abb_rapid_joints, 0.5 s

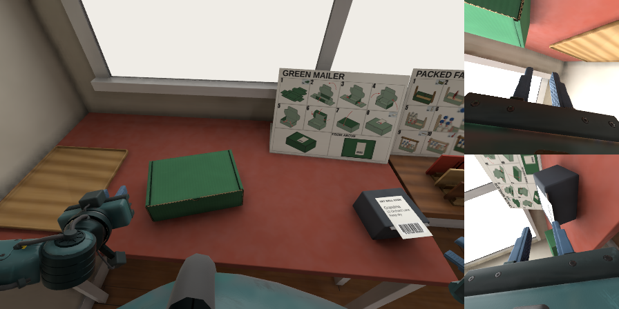R joints 38 103 -123 99 -114 -74 98, 227 -505 111, 94 28 -20, -21 2 -98, 36. L joints 73 58 -114 136 -8 -83 109, 442 222 155, 88 9 -46, -12 99 -3, 30. Torso joints 440. Base. Head -8 44. Camera 110 -10 571, 71 -10 -70, -14 -99 0
T_ROB_R: MoveAbsJ [37.6,103.0,-123.1,99.3,-114.5,-74.2,97.9], vmax, fine, tool0;
T_ROB_R: g_MoveTo 35.8;
T_ROB_L: MoveAbsJ [73.2,57.6,-113.7,135.7,-8.4,-83.3,109.0], vmax, fine, tool0;
T_ROB_L: g_MoveTo 30.0;
Set_torso [439.7];
Set_base [0.0,0.0,0.0];
Set_head [-7.8,44.3];

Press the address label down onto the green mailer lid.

T_ROB_R: MoveAbsJ [39.5,95.7,-120.5,97.0,-109.4,-69.2,95.4], vmax, fine, tool0;
T_ROB_R: g_MoveTo 0.1;
T_ROB_L: MoveAbsJ [73.2,57.5,-113.7,135.6,-8.4,-83.3,109.0], vmax, fine, tool0;
Set_base [0.2,0.1,0.0];
